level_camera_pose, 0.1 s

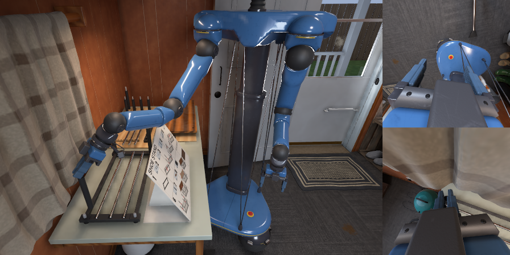R -404 520 578, -61 71 -35, -50 -1 87, 10. L 419 836 822, 0 100 0, -94 0 34, 94. Base. Camera 1549, 0 50 86, 100 1 0
R399630395439571465450499587010 L605709456500600500406500534094 B500500500

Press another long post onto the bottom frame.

R397633392440572464448500586000
